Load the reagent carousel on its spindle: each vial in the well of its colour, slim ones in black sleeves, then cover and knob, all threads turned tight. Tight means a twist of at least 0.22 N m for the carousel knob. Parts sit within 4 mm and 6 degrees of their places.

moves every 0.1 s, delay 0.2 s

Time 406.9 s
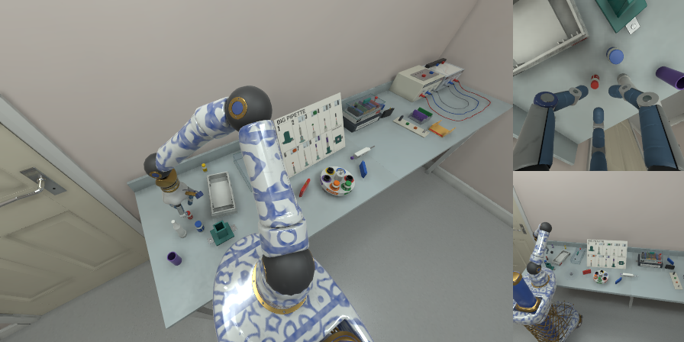C552 R430675341500600499438499421037t500474646i523513647m477513647e495565340

R499504500
R500502500
hold
hold
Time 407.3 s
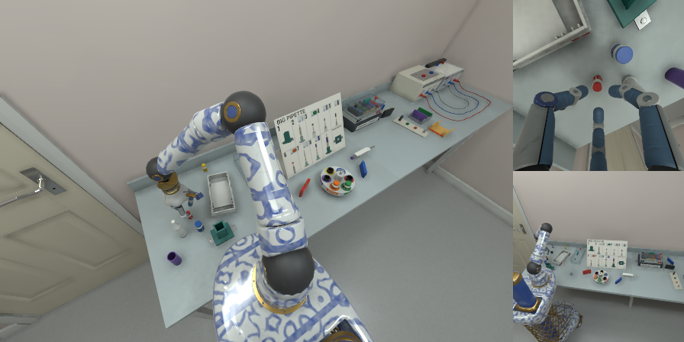C552 R429678342500600500438500421037t500474646i523513647m477513647e494566341

hold
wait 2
R500505500t500505500i496498500m504498500
R500511500
R500516501t500502500i498499500m502499500
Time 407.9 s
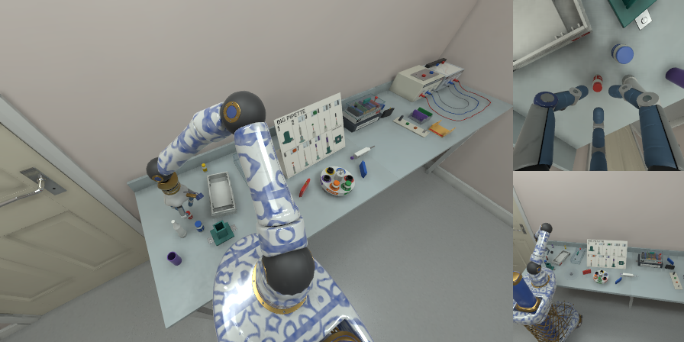C552 R429679342500600500438500421035t500475646i522513647m478513647e493566341

R500518501t500503499i495497498m505497498
R501515501t500501500i498499500m502499500
R501510500t500503499i496498499m504498499
R500506500t500501501i500500501m500500501
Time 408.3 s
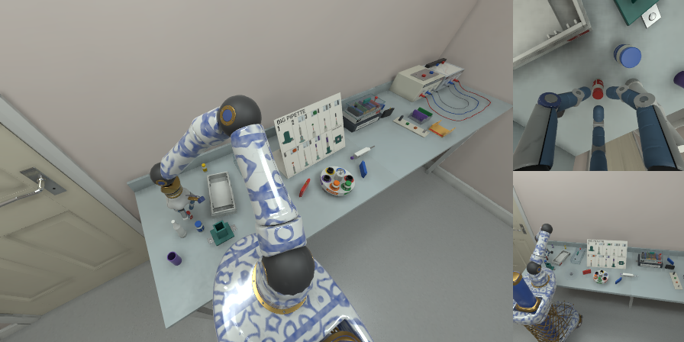C552 R429686342500600499438500421025t500479646i517510646m483510646e491570343

Rt500504501i497498501m503498501
R500501500i497498501
Rt500505500i496497500m504497500
Rt500505500i495497500m505497500
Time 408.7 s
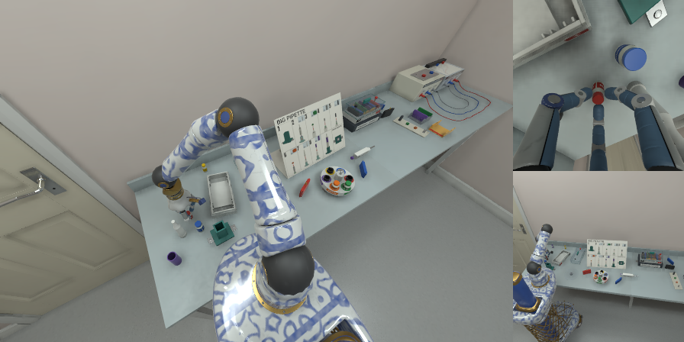C552 R429688342500600500438500421019t500483647i515509647m485509647e490571343

R500500500t500505498i494497497m506497497
Rt500509495i488493493m512493493
Rt500513492i483490489m516490489
R500499500i484491490
R500491500t500512494m515491491
